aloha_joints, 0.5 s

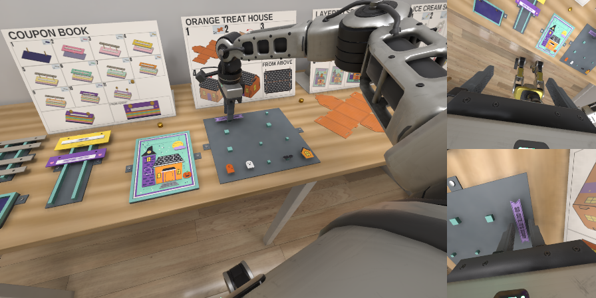R joints 97 39 -113 69 -78 75 -50, 548 -281 31, 0 0 -100, 98 -22 0, 29. L joints 163 24 -131 75 150 -109 37, 362 178 454, 0 0 -100, 0 -100 0, 110. Torso joints 360. Base. Head -27 48. Camera 110 -36 407, 59 -30 -75, -46 -89 0
[2.848, 0.419, -2.280, 1.312, 2.617, -1.904, 0.643, 1.00, 1.694, 0.677, -1.972, 1.210, -1.357, 1.307, -0.866, 0.26, 0.360, 0.000, 0.000, 0.000, -0.474, 0.841]

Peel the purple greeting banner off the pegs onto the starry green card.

[2.847, 0.419, -2.280, 1.310, 2.617, -1.904, 0.642, 1.00, 1.676, 0.673, -1.974, 1.202, -1.362, 1.292, -0.868, 0.00, 0.360, 0.000, 0.000, 0.000, -0.474, 0.841]
